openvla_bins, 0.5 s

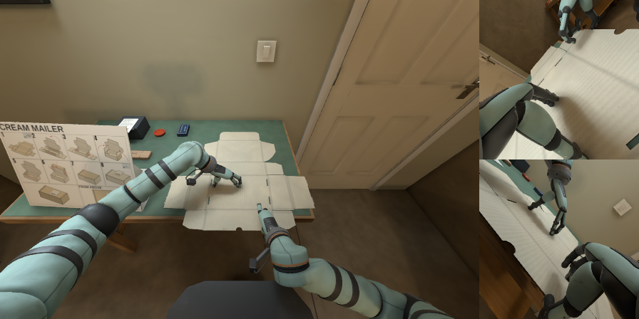R 73 209 538, -5 41 91, -16 -90 40, 32, tips 13 8 92, 13 69 92, 5 37 62. L -52 103 634, 4 66 75, -100 2 3, 81, tips 12 11 103, 18 -89 104, 3 -89 105. Base. Head 0 40. Camera 553, 0 -67 -74

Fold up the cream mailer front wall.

128 105 116 128 128 128 86 128 129 127 128 128 128 128 128 128 128 128 128 128 128 128 255 129 127 128 128 128 128 128 128 128 128 128 128 128 128
